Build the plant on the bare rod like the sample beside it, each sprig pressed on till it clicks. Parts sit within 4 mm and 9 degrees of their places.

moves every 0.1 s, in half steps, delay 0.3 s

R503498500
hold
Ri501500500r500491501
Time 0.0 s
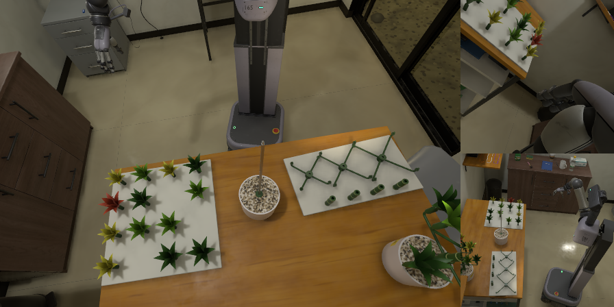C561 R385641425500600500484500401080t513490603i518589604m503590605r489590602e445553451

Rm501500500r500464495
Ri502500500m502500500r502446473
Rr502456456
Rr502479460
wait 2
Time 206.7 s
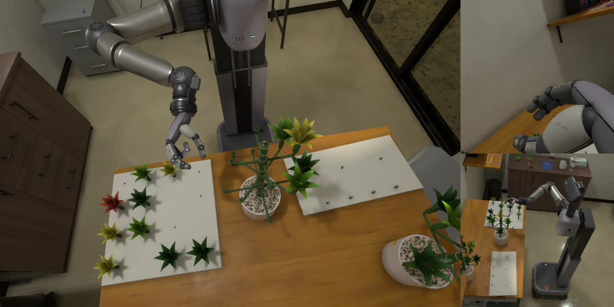C561 R468625309555540427420502441029t512519604i520560606m506560606r492534555e403603400

R427606530502514503500
R423596551504512505500
R419582569504510505500
R419566584
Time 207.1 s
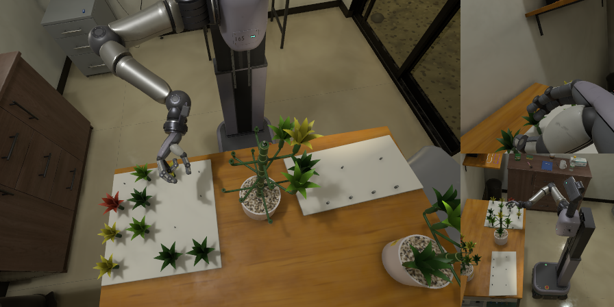C561 R454645309548542423415502448029t512519604i520560606m506560606r492534555e401608404

R422556595504502502500
R425550602504500502500e476492605
R430552606504500502500e484486599
R438560605504498505500e491480586
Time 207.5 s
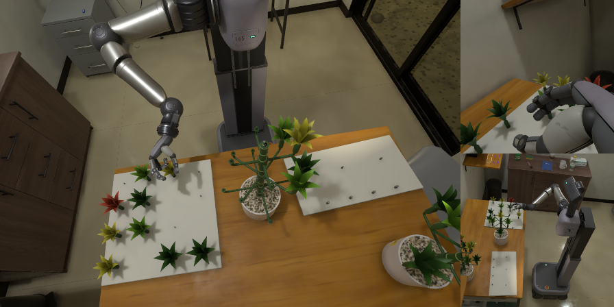C561 R440660321543544421412501453029t512519604i520560606m506560606r492534555e396609418

R444570600
R458582586502496503500
R472592565504496502500
R495592529
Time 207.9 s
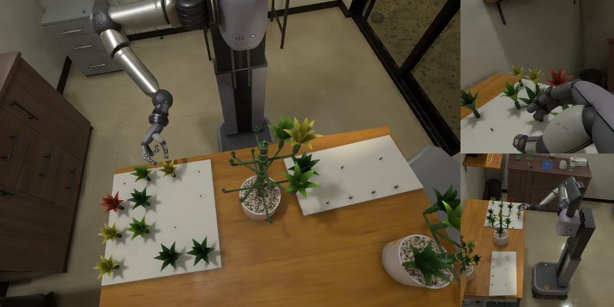C561 R427670340542547423412501452029t512519604i520560606m506560606r492534555e394607434

R512582496502498503500
R523560471
R526540465
R519518475
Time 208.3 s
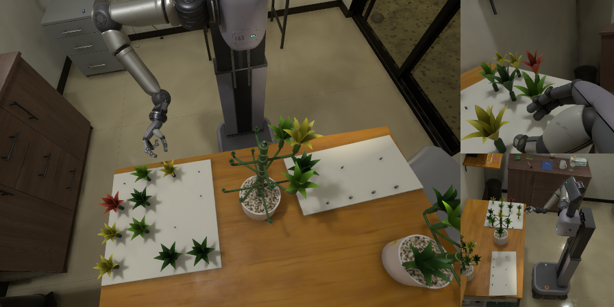C561 R423685350543549424413501451029t512519604i520560606m506560606r492534555e394609428

R510506487
hold
hold
hold
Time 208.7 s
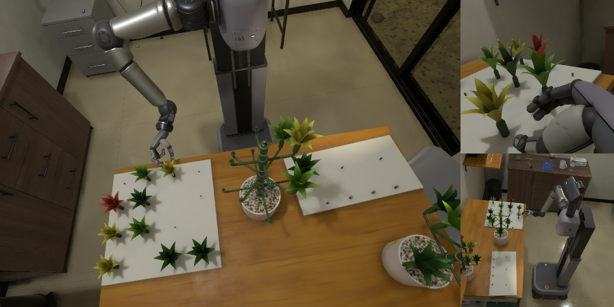C561 R426692345543549424413500450029t512519604i520560606m506560606r492534555e396613418

hold
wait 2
R500500500
hold
R502500499
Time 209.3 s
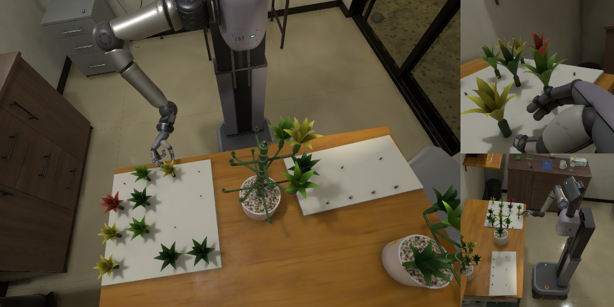C561 R426692345543549424413500450029t512519604i520560606m506560606r492534555e396613418

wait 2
R510504484
R518510468
R525516457
R525518457
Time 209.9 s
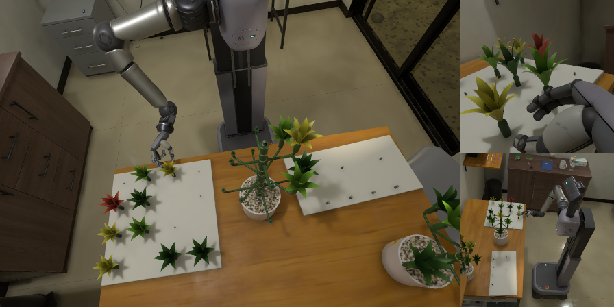C561 R426693344543549424413500450029t512519604i520560606m506560606r492534555e396613417

R521516466
R517510474
R510504484
hold
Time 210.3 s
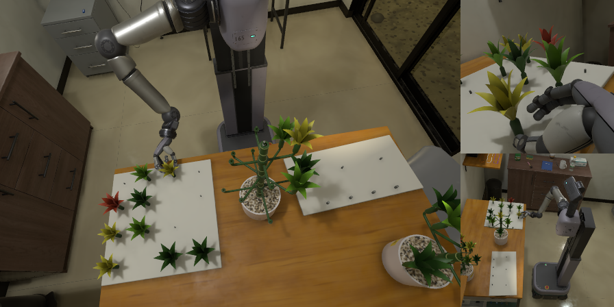C561 R430695337543549424413500450029t512519604i520560606m506560606r492534555e399616409

R502500499
Rt500504500i500494500m500495500
Rt500505500m500494500
Ri500494500m500494500
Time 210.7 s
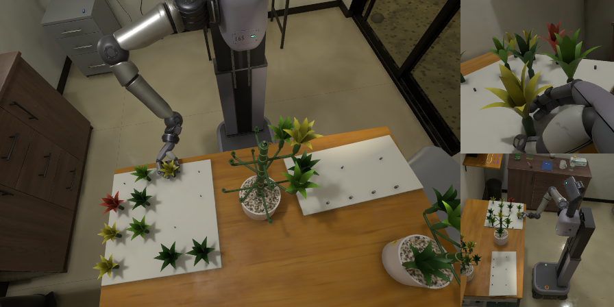C561 R431696335543549424413500450029t512519604i520560606m506560606r492534555e401617406

Rt500504500i500493500m500494500
Rt500504500i500493500m500494500
Rt500504500i500493499m500494499
Rt500504500i500493499m500494499
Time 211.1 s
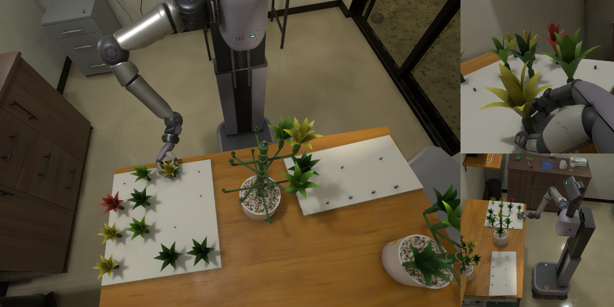C561 R431697335543549424413500450018t513523604i520554606m506554606r492534555e401617406

R503498500t500504500i500498499m500499499
Rt500502499i499498499m499498499
Rt501506498i499497499m499497499r500500499
Rt501509497i498494498m499494498r500500497
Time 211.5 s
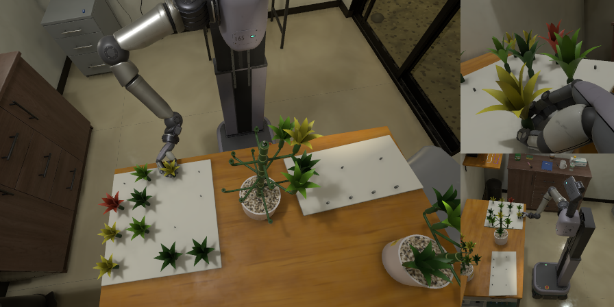C561 R431697335543549424413500450009t513526605i521548606m506549606r492534555e401617406

hold
R503496500i499494498m500494497
R503484500r500500498
R504468499r500500498
